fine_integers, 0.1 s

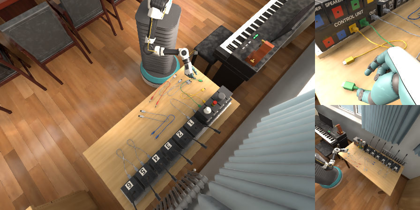R 442 -451 61, 71 1 -71, 1 -100 0, 17, tips 15 24 125, 15 69 125, 6 43 74, -10 41 66, -21 39 59. Base. Camera 325 -1207 1199, -10 33 -94, 96 29 0
44249,-45077,6055,-29003,-106,-11976,1695,1533,2416,12452,1535,6879,12529,610,4343,7414,-965,4057,6565,-2135,3907,5927,0,0,0

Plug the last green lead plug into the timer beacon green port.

45148,-45105,5517,-29000,-97,-11983,1714,1520,2431,12450,1525,6841,12527,574,4354,7417,-966,4055,6574,-2073,3934,5848,12,-4,-2
